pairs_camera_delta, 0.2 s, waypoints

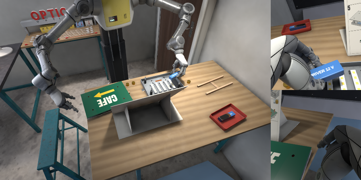R -385 89 944, 56 39 73, 37 67 -64, 71, tips 9 -9 133, 17 109 135, 7 47 80, -11 43 71. L 302 -117 1096, -27 82 51, -59 -56 58, 24, tips 15 -29 134, 26 -69 136, 7 -69 135, -11 -46 60. Base. Camera 819, -4 -70 -71

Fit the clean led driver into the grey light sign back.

R: position x=+1 y=+1 z=+0 rotation rx=+0.0 ry=-0.4 rz=-0.6 grip=-1 thumb thumb_x=+0 thumb_y=+0 thumb_z=+0 index index_x=+0 index_y=+2 index_z=-1 middle middle_x=+0 middle_y=+0 middle_z=+0 ring ring_x=+0 ring_y=+0 ring_z=+0 | L: position x=-90 y=-26 z=+31 rotation rx=+1.1 ry=+8.0 rz=+8.6 grip=-16 thumb thumb_x=+3 thumb_y=-39 thumb_z=-16 index index_x=-4 index_y=+21 index_z=-8 middle middle_x=+0 middle_y=+17 middle_z=-8 ring ring_x=+0 ring_y=+1 ring_z=+1 | base forward=+0 left=+0 turn_left=+0.0
